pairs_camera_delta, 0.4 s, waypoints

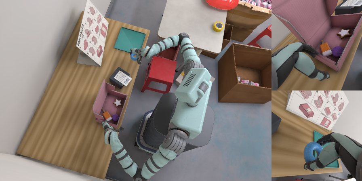R -10 -259 1672, -9 34 94, -69 -70 19, 63, tips 13 2 105, 17 77 105, 3 78 105. L -173 245 1488, 19 20 96, 72 63 -27, 60, tips 13 -3 104, 18 -76 106, 3 -75 105. Base. Camera 2380, 8 -35 -93

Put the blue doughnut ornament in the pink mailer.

R: position x=-21 y=+88 z=-43 rotation rx=+0.4 ry=-2.6 rz=-7.8 grip=-15 thumb thumb_x=-1 thumb_y=+15 thumb_z=+0 index index_x=-1 index_y=-10 index_z=+0 middle middle_x=+0 middle_y=-6 middle_z=+0 | L: position x=+0 y=+3 z=+5 rotation rx=-0.7 ry=+0.8 rz=-0.2 grip=+1 thumb thumb_x=+0 thumb_y=+1 thumb_z=+1 index index_x=-1 index_y=-1 index_z=+0 middle middle_x=+0 middle_y=+0 middle_z=+0 | base forward=+0 left=+0 turn_left=+0.0
